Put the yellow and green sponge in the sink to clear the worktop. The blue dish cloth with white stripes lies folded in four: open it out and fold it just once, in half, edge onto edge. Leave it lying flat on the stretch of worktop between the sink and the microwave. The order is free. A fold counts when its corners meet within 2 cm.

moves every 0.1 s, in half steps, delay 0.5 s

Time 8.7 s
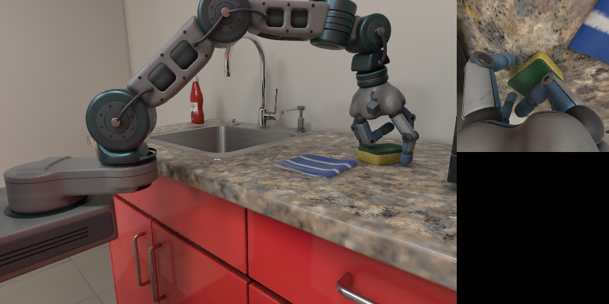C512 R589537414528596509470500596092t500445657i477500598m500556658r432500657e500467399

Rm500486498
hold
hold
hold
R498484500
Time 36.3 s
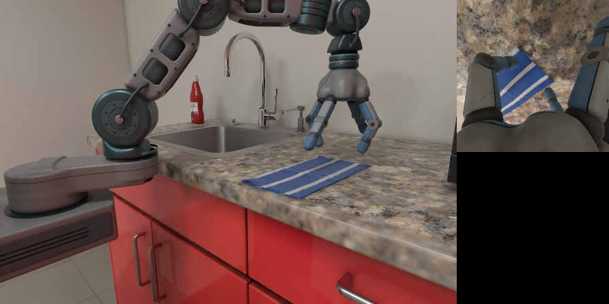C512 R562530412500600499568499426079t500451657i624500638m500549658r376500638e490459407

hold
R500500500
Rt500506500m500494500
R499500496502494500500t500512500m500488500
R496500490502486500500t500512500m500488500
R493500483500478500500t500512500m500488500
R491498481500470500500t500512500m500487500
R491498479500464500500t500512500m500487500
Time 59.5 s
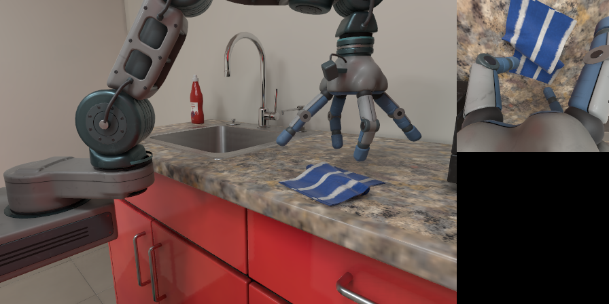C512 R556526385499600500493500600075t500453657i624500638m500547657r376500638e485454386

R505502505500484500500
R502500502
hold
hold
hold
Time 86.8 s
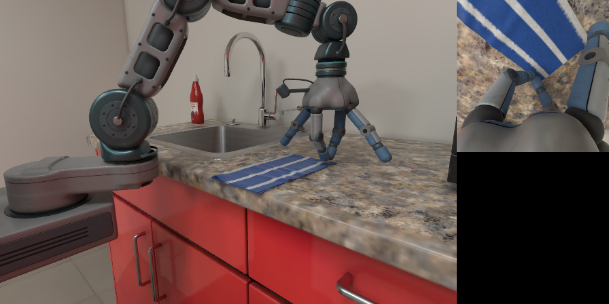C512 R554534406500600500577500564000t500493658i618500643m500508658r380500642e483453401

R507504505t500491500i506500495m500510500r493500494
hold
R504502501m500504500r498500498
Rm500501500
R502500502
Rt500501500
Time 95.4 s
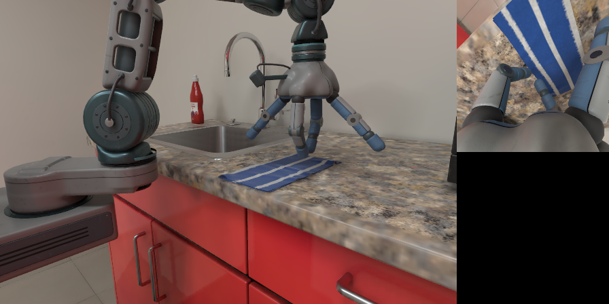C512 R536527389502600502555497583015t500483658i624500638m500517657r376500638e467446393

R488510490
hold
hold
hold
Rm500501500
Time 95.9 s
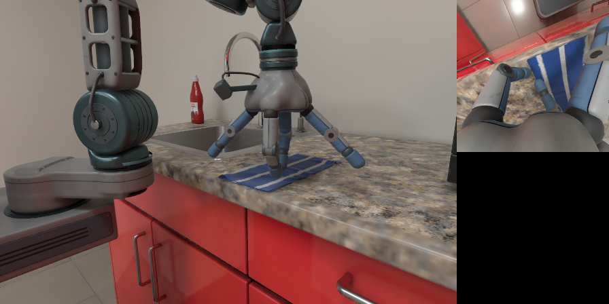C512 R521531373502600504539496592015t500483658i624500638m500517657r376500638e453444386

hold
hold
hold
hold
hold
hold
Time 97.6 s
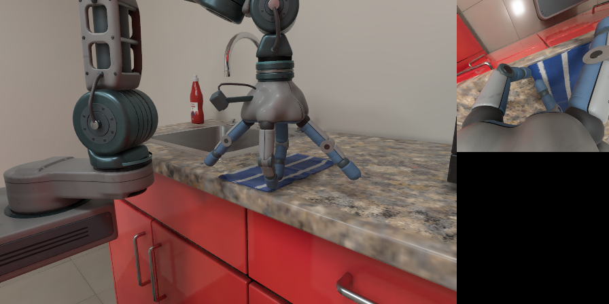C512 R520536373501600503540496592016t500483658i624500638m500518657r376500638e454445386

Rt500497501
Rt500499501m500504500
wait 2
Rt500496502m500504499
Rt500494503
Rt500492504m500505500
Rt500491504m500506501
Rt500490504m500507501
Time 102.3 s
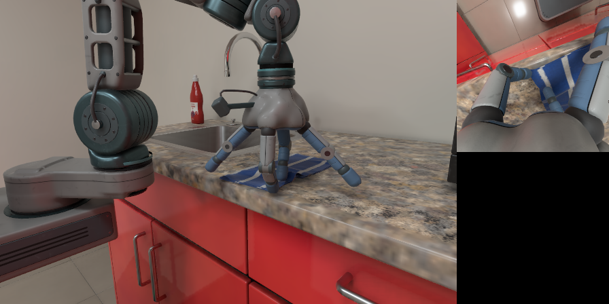C512 R520538373500600501540499592043t500484656i624500638m500546656r376500638e455445386

Rm500510500
Rm500510500
Rm500510500
Rt500497502m500509500
Rt500495503m500507500
Rt500494504m500506500
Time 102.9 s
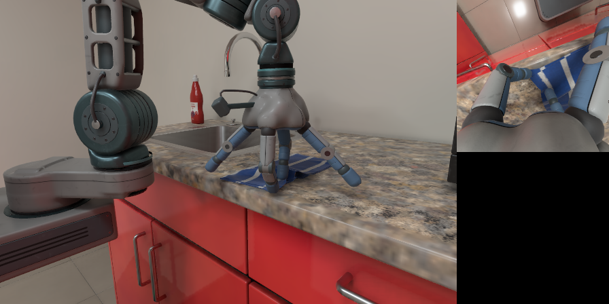C512 R520538373500600501540499592049t500484656i624500638m500552657r376500638e455445386

Rt500493504
Rt500491504m500503501
Rt500490504m500503501
hold
Rt500489503
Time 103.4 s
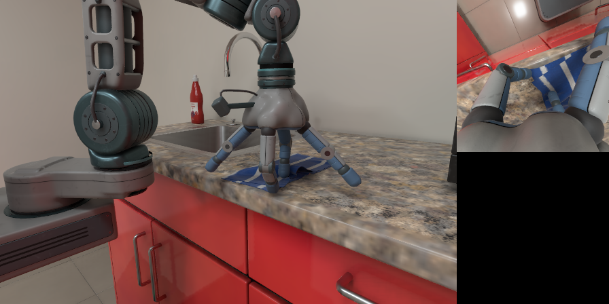C512 R520538373500600501540499592061t500484657i624500638m500563657r376500638e455445386

hold
Rt500490502
R500508498t500492502
Rt500495502
Rt500497503
Rt500499502m500499500
R500500498500502500500t500490500m500489500
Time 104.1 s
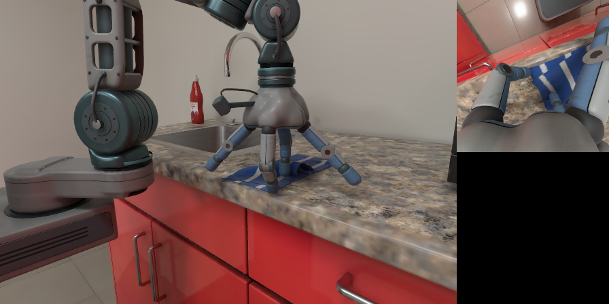C512 R521537373500600501539499592069t500481658i624500638m500568658r376500638e455445386

R500490500500506500500
R505470507500514500500m500489500
R515448516500520500500m500488500
R532452534500526500500m500488500
R546470551500528500500m500488500
R552488559500526500500m500487500
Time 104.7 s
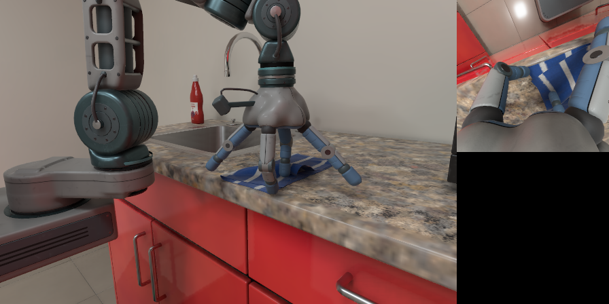C512 R521537373500600500541500591069t500475658i624500638m500563658r376500638e455445386

R549496555500522500500m500487500
R537498541500516500500m500487500
R524500527500510500500t500504499m500495499r501500501
R512500514t500509496i495500504m500488495r505500505
Rt500502499i500500501m500495498r501500500
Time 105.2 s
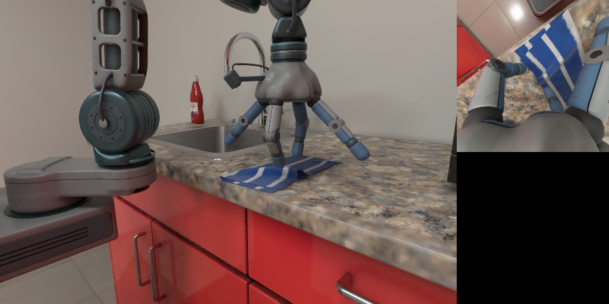C512 R528527381500600500559500581057t500470658i624500638m500546658r376500638e457445390

Rt500504498i496500503m500488496r503500503
Rt500497501i502500499m500501501r498500498
Rt500495502i502500498m500505503r498500498
R497504496500498500500m500505503
R493512491500492500500
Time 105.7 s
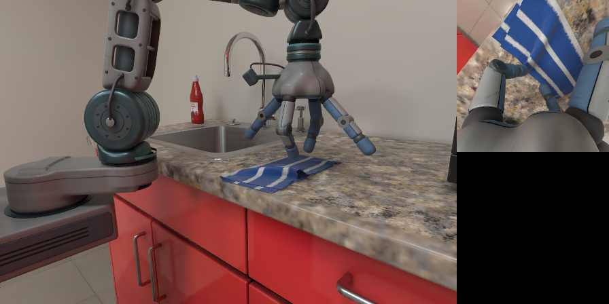C512 R535527390499600500567501574034t500476655i622500640m500529655r378500640e465446394

R488524488500486500500
R488538486500486500500
R490540489500490500500
R495532495
R498518498
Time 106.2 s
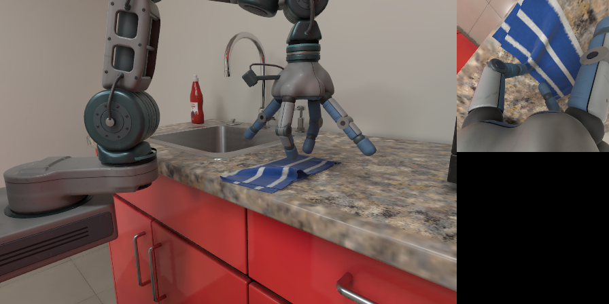C512 R535528389500600500566500575040t500471657i624500638m500530657r376500639e465446394

R500508500
hold
hold
Rt500501500m500499500
Rt500505500m500496500
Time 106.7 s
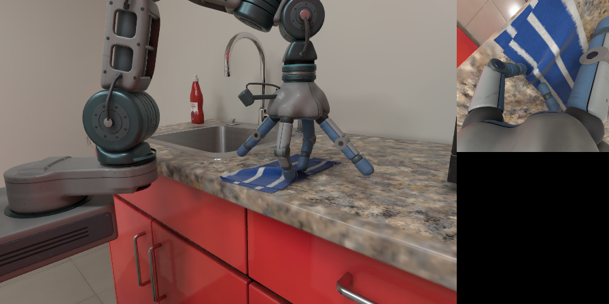C512 R533536387500600500559500580040t500471657i624500638m500530657r376500638e465446392

hold
Rt500505500m500495500
Rt500505500m500495500
Rt500505500m500495500
Rt500505500m500495500
Rt500505500m500495500
Rt500505500m500495500
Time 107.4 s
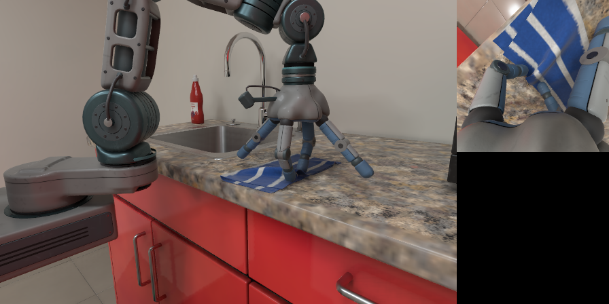C512 R533537387500600500560500580032t500475657i624500638m500526657r376500638e465446392

Rt500505500m500495500
Rt500505500m500495500
Rt500505500m500495500
Rt500505500m500495500
Rt500505500m500495500
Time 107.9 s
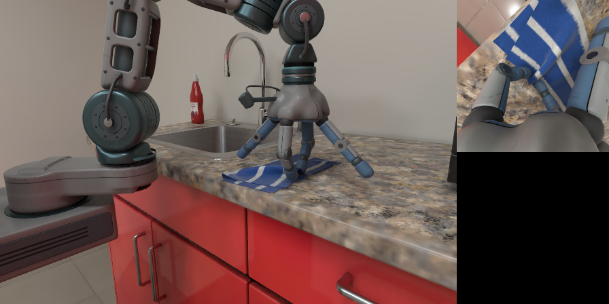C512 R533537387500600500560500580017t500483657i624500638m500519657r376500638e465446392

Rt500505500m500495500
Rt500506500m500494500
Rt500507499m500493499
Rt500506497m500492496
Rt500513493i497500503m500481490r502500502
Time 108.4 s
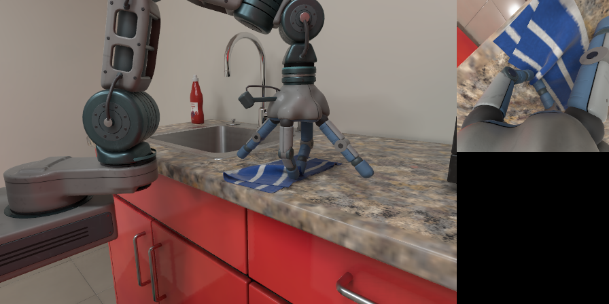C512 R533537387500600500560500580003t500490658i624500638m500512658r376500638e465446392

Rt500519489i493500506m500473484r506500505
Rt500520488i493500506m500471482r507500506
Ri493500506r507500506
Ri493500505r507500505
Ri493500505r507500505
Ri493500505r507500505
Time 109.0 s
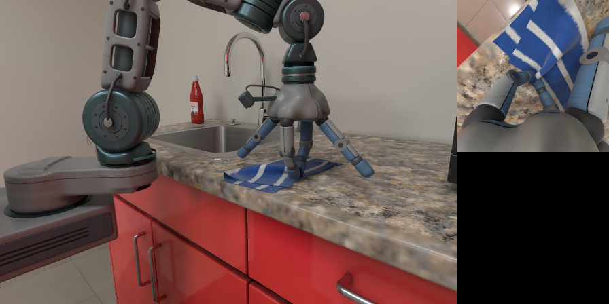C512 R533537387500600500560500580000t500492659i624500638m500512660r376500639e465446392

Ri493500505r507500505
R498496500i493500504r507500505
R496488503i496500502r504500502
R493474507i498500501r500500499
R488458512i496500502r497500498
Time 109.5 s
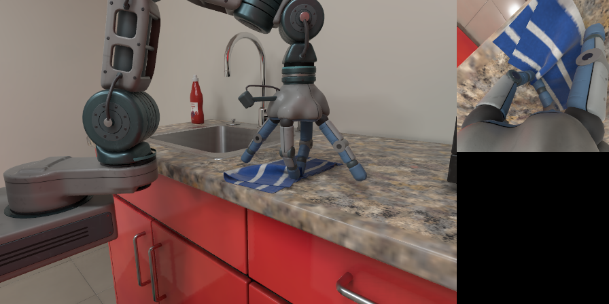C512 R533537387500600500560500580000t500493659i613500647m500512660r387500647e465446392

R481452519r499500499
R475452524i496500502r505500502
R475462524i497500502r504500502
R481474519i497500501r505500502
R489488510r506500503
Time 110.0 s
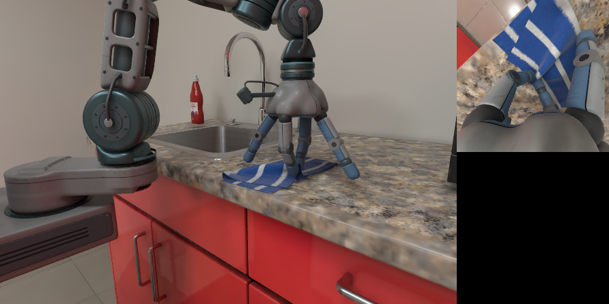C512 R532534387500600500560500580000t500493659i605500652m500511660r395500653e464446392

R497496505i499500500
Ri498500501
hold
hold
R498498500
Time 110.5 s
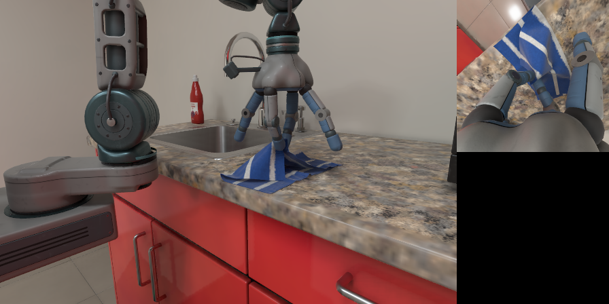C512 R526523392500600500560500580000t500493659i600500655m500511660r397500653e455445395

R493492505
R486486514
R474476528
R462470540
R451474548
R447486553
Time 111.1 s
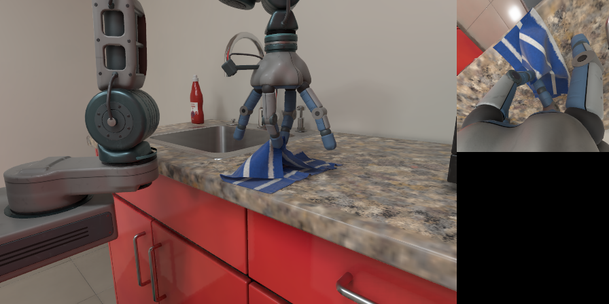C512 R525522393500600500560500580000t500493659i597500656m500511660r402500656e455445395

R446500553
R446514553
R449526550
R451534548
R454542544
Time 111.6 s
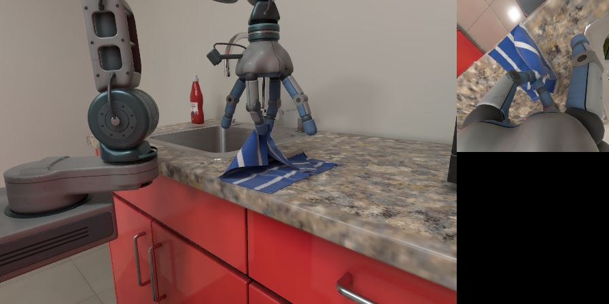C512 R517517401500600500560500580000t500493659i597500656m500511660r402500656e446445398

R458548541
R465548536
R472544529
R481534519
R487522510
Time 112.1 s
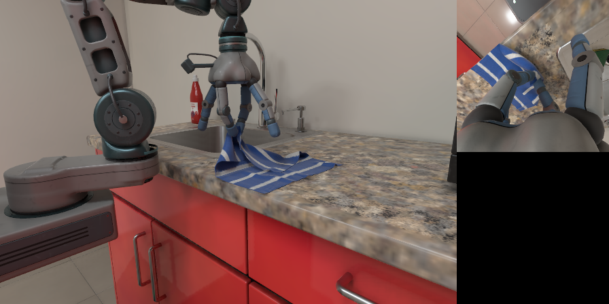C512 R503521415500600500560500580000t500493659i597500656m500511660r402500656e433446400

R495510505
hold
R500498500
hold
Rt500519489i501500499m500472483
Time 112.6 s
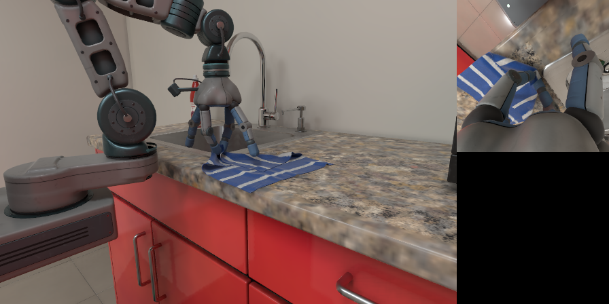C512 R494533423500600500560501580000t500493659i597500656m500511660r402500656e429447402

R500490500t500496500i508500496m500495497r493500496
R504476497t500451508i517500490m500544507r483500490
R517462489500502500500t500424502i520500488m500572502r480500488
R533458477500504500500t500428495m500575497
R558472459500506500500t500458490i513500490m500548491r488500490
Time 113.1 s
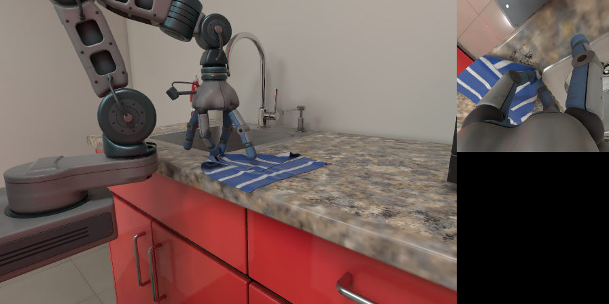C512 R493534424500600500560500580000t500493659i597500656m500511660r402500656e428448402

R578490443500510500500
R587500436500512500500
R589502435500512498500
R589502437500512498500
R587504438500510498500
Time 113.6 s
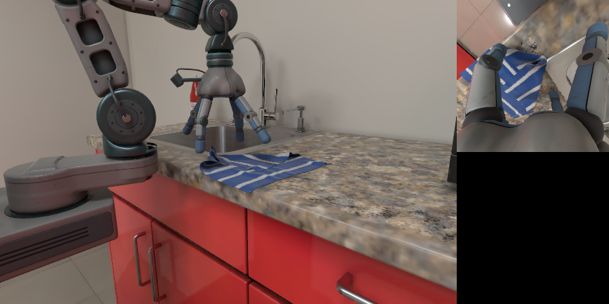C512 R498526420500600500561500579144t500416661i618500644m500579663r382500644e429447401

R582504441500510498500
R573502448500510498500
R555500463
R537500476500504498500
R517500489
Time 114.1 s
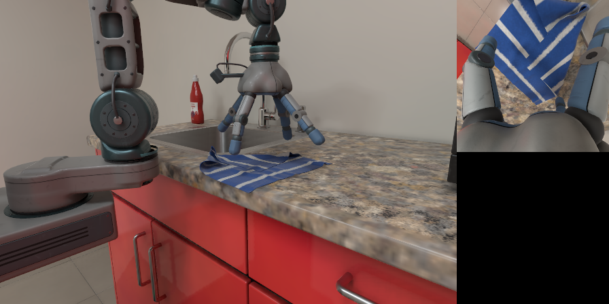C512 R522526404499600500569500572160t500406657i624500638m500593658r376500639e450444400

hold
hold
hold
R486512502500506500500
R474526502500510500500
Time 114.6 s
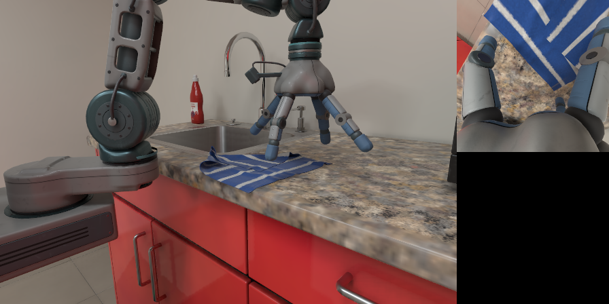C512 R537526394499600500574500568160t500406657i624500638m500593658r376500639e466446396

R468540501500512500500
R470550503500510500500
R480546503500506500500
R492530501
R498514498498496500500
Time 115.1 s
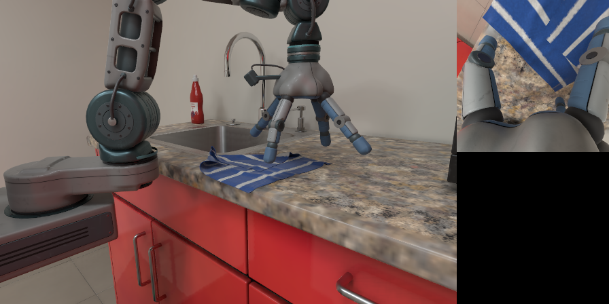C512 R535528394500600500576500566160t500406657i624500638m500593658r376500639e466446396

R499506496498490500500
R499506496500480500500
R499504496500472502500t500502501
R499504496500468502500
R499504494500464500500
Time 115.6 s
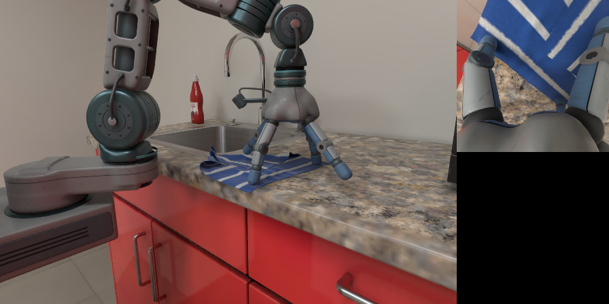C512 R530538394500600500579500561160t500406657i624500638m500594658r376500639e463446397

R497504492500462500500m500497501
R497504494500462500500t500502501
R497504494500462500500m500496502
R497504494500462500500t500503501
R497504494500462500500m500496502
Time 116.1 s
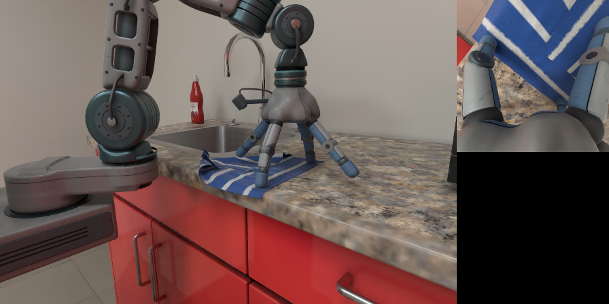C512 R530538393500600500564500577160t500405657i624500638m500595657r376500639e463446395

R499506494500460502500
R497506494500460502500m500495502
R497506492500462500500
R490506485500462500500
R484506478500462502500
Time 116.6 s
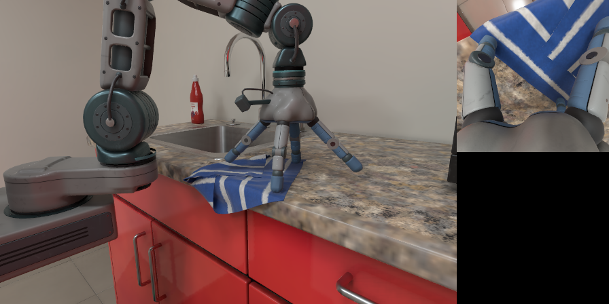C512 R529538391500600500535500594160t500406657i624500638m500595657r376500639e463446393

R480506475500462502500
R478506475500462500500m500495502
R476506473500462500500
R476506473500462502500m500494502
R476506473500462502500t500500501
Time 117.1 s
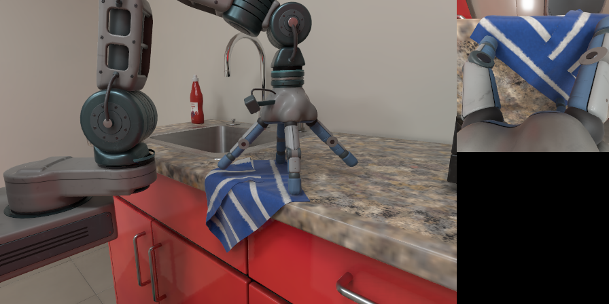C512 R528538389500600500501500600160t500407658i624500638m500594657r376500639e461445390

R476506475500462502500
R476506475500462500500
R478506475500462500500t500501500m500496501
R478506475500466502500
R480506479498470502500m500497501
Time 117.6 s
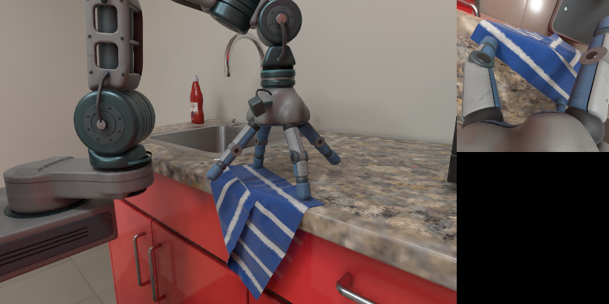C512 R522538382500600500468500595160t500407658i624500638m500593658r376500639e456445386

R486506486498478502500t500501500
R493506491500486500500
R497506494500494500500t500501500m500498501
hold
hold
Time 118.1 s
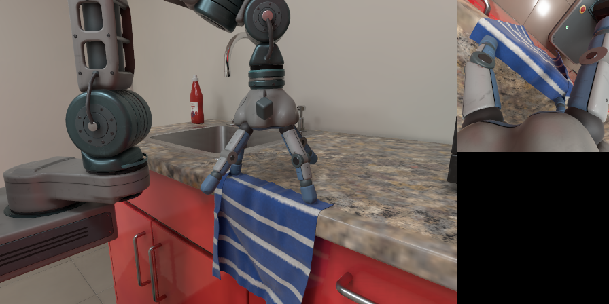C512 R517538376500600500439500579160t500406658i624500638m500592658r376500639e451444382

hold
R505506505
R514506512m500497502
R528504526
R540504538
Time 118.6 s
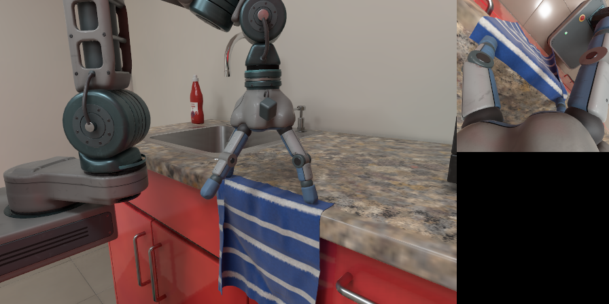C512 R515538374500600500433500574160t500407657i624500638m500593657r376500639e449444380

R552506549
R561506553
R566506557t500502501
R566506559
R566504559
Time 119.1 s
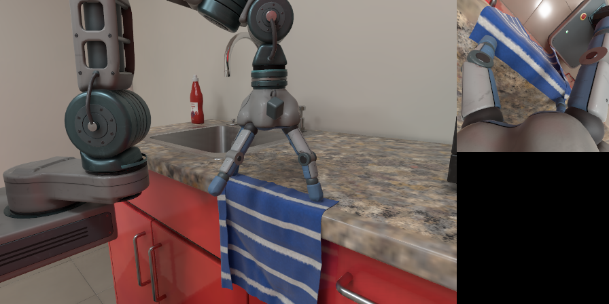C512 R519538378500600500433500574160t500406657i624500638m500594658r376500639e452444381

R566506559
R566506559t500502501
R564506559m500496501
R564506559
R564506557
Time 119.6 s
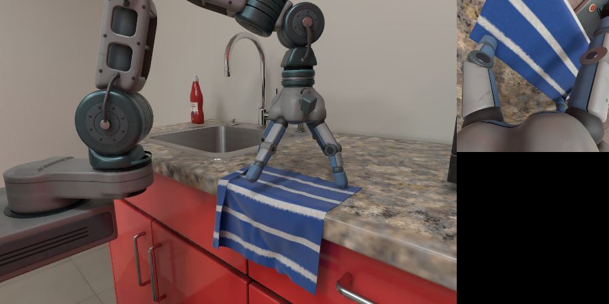C512 R535538392499600500433500574160t500406657i624500638m500594658r376500639e466446387

R559506552
R549506543t500502501
R535506531
R521504521m500498501
R512492510
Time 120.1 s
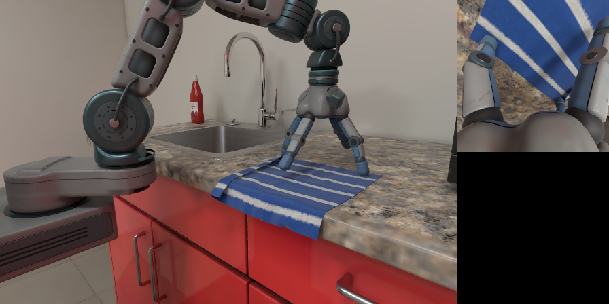C512 R551538407500600500433500574160t500406657i624500638m500593658r376500639e482452395

R505478505
R502466502m500501500
R498462500t500499499
R500474500m500502499
hold
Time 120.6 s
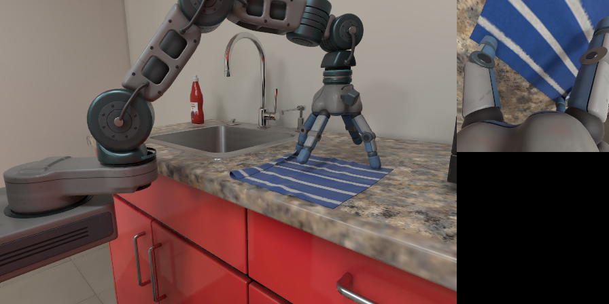C512 R561538416500600500433500574160t500407658i624500638m500592658r376500639e491459402

Rt500499500
hold
hold
R500492500t500506500m500494500
R500482500t500512500m500488500
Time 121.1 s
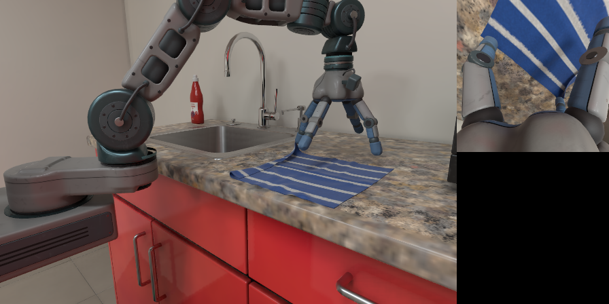C512 R561530416500600500433500574160t500407657i624500638m500593658r376500639e490458402

R500478500t500511500m500488500
R500482500t500511500m500489500
R500490500t500511500m500489500
Rt500511500m500489500
Rt500511500m500489500
Rt500511500m500489500
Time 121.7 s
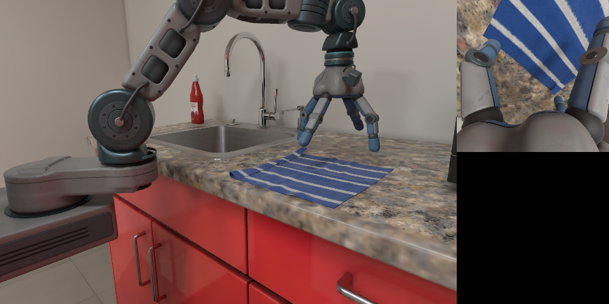C512 R561528416500600500433500574150t500416658i624500638m500585658r376500639e490458402

Rt500511500m500489500
Rt500511500m500489500
Rt500511500m500489500
Rt500512500m500489500
Rt500512500m500488500
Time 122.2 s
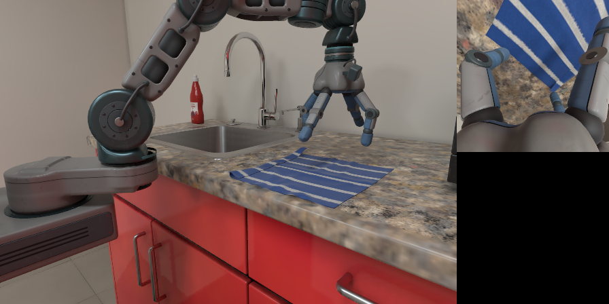C512 R561526416500600500433500574116t500433658i624500638m500568658r376500639e490458402

Rt500513500m500488500
Rt500513499m500487499
Rt500512499m500487499
Rt500506500m500488500
Rt500504500m500495500
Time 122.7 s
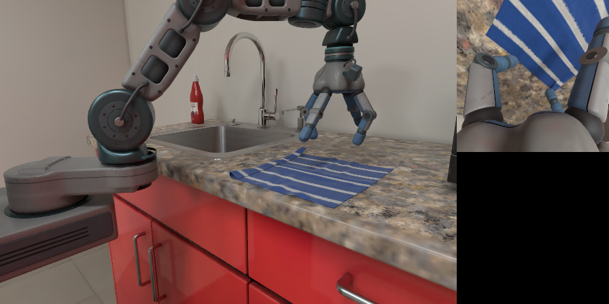C512 R561526416500600500433500574082t500451658i624500638m500552658r376500639e490458402

Rm500495500
Rt500504499m500495498
Rt500501500m500498500
Rt500505499i499500501m500493498r501500500
Rt500499501i500500499m500500501r500500499
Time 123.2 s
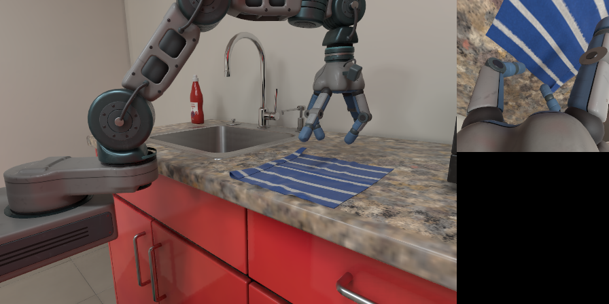C512 R561526416500600500433500574047t500468657i624500638m500534658r376500639e490458402

Rm500501501r499500499
Rt500493501i501500499m500507501
R497500496500506500500t500483500m500518500
R497500492500512500500t500473500m500528500
R494500487500522500500t500466500m500535500
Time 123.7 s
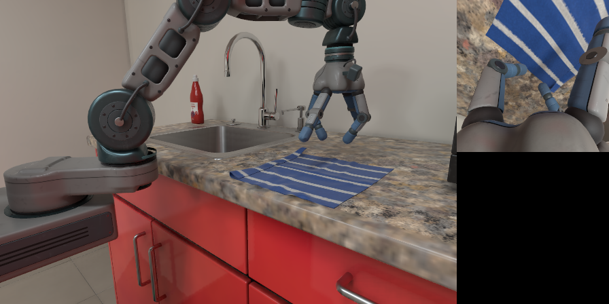C512 R561526416500600500433500574037t500472657i623500639m500528656r377500639e490458402

R491500481500530500500t500464500m500538500
R490500477500534500500t500465499m500533501
R488500476500536500500m500526499
R488500478500538500500t500488499
R490498477500536500500
